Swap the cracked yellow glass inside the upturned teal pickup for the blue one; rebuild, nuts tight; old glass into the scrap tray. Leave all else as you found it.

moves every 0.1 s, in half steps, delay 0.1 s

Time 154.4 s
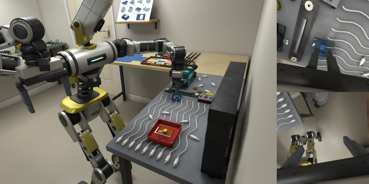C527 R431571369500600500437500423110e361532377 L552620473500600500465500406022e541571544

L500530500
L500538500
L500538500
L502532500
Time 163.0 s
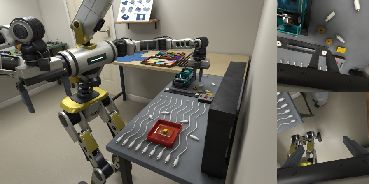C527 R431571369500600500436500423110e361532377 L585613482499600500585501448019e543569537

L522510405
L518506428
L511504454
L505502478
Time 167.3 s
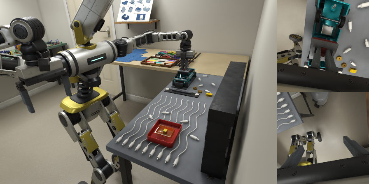C527 R431571369500600500436500423110e361532377 L573609527500600500585500448013e519562574

hold
hold
L500500498502500502500
L500502498504500508500
L500504498506500508500
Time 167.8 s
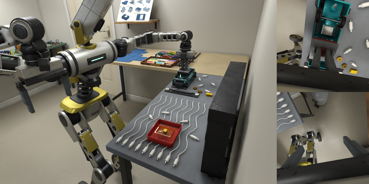C527 R431571369500600500436500423110e361532377 L573610527497600501585503448013e521562573

L500506498
L500506498
L502504498
L504504498
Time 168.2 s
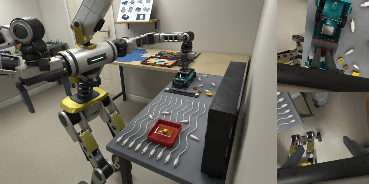C527 R431571369500600500437500423110e361532377 L573611526496600503585505448013e522563572

L502504500
L500504500498500498500
L498506502496500496500
L498506502498500496500
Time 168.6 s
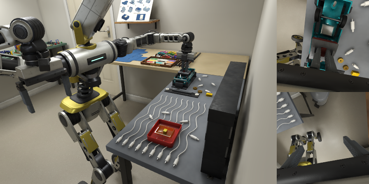C527 R431571369500600500436500423110e361532377 L574612527497600502585503448013e521562573

L500506504
L502504504
L502504502
L500504502
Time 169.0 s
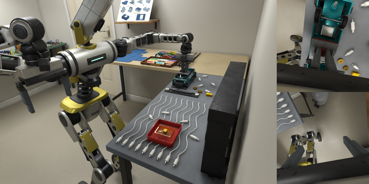C527 R431571369500600500436500423110e361532377 L574613527498600502585503448013e520562573

L498508502
L498508500
L498510500
L498510498
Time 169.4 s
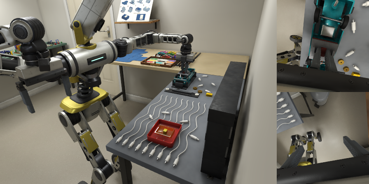C527 R431571369500600500436500423110e361532377 L573615527498600502585502448013e520562573

L498508498
L498508498498500498500
L498508500
L500506500498500496500
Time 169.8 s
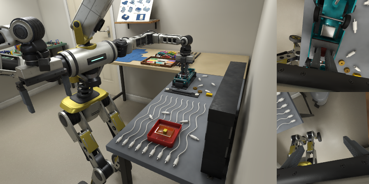C527 R431571369500600500437500423110e361532377 L573617527499600501585501447013e519562574

L500506502498500496500
L500506504496500496500
L500506502496500496500
L500506500
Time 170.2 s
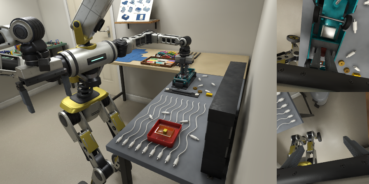C527 R431571369500600500436500423110e361532377 L573618527502600498585497447013e518561575

L500508500500498498500
L500508500502500500500
L500506498502500504500
L500504498502500506500
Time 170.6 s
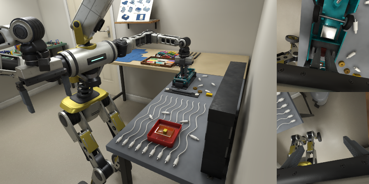C527 R431571369500600500436500423110e361532377 L573619527502600499585498448013e518561575

L500502498502500504500
L500502500
hold
hold
L500502500500500500510
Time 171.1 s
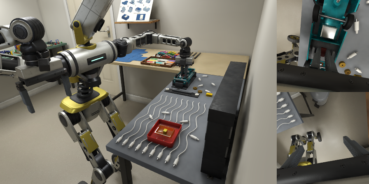C527 R431571369500600500436500423110e361532377 L573620527500600500585500448013e519562574

L500502500500500500506
hold
hold
L500494500
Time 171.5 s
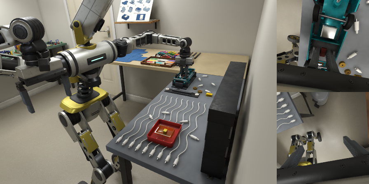C527 R431571369500600500436500423110e361532377 L573620527500600500585500448019e519562574

L500478500
L504464494500500500503
L510462482
L517474466500500500504
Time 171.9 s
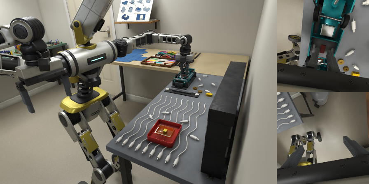C527 R431571369500600500436500423110e361532377 L574613525500600500585500448022e520562573

L527486447
L536496431500500500506
L542502417e558516433
L544508411500500500504e560510422
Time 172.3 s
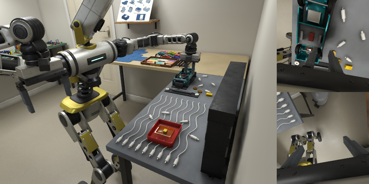C527 R431571369500600500437500423110e361531377 L581612511500600500585500448032e531566562

L544512409e552512419
L544518411
L544522411
L542524415500500498505
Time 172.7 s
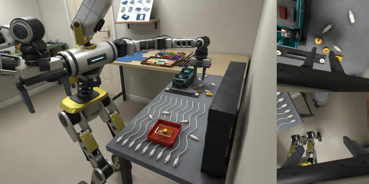C527 R431571369500600500437500423110e361532377 L591615492499600500585501448036e541569543

L540522421
L532518435
L525512453
L515506474
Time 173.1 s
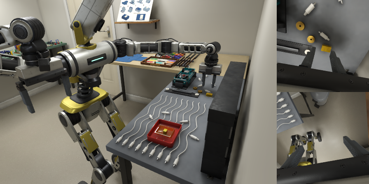C527 R431571369500600500436500423110e361532377 L598619477500600500585500448041e546570527

L506504490
hold
hold
hold
L500514500
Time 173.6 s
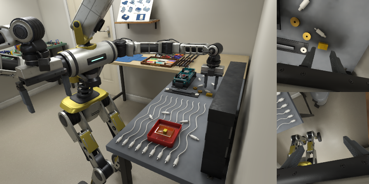C527 R431571369500600500437500423110e361532377 L599620476500600500585500448041e546570525

L500530500
L500540498
L500540498
L500532500
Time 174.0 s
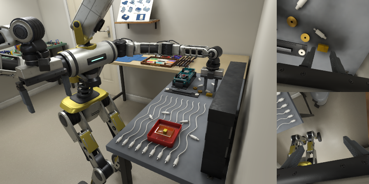C527 R431571369500600500436500423110e361532377 L599626476500600500585500448041e546573525

L500522500
L500514500
L500508500
hold
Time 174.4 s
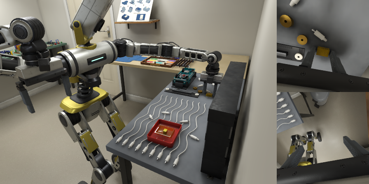C527 R431571369500600500436500423110e361532377 L599631476500600500585500448041e545575525

hold
L500500500500500500486
hold
hold
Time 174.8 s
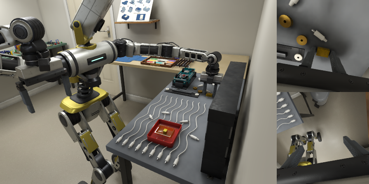C527 R431571369500600500436500423110e361532377 L599631476500600500585500448032e545575525

hold
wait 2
L498480502500498500500
L496460508500494500500
L487448526500476500500
